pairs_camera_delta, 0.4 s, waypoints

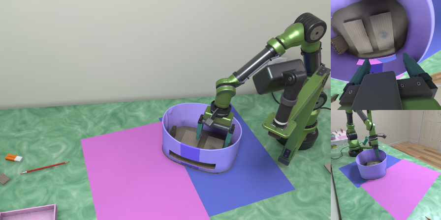R 170 107 1157, -11 81 58, 93 29 -23, 94. Camera 971, 2 -74 -67

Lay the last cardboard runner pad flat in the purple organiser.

position x=+2 y=-53 z=-49 rotation rx=+0.0 ry=+0.1 rz=-0.3
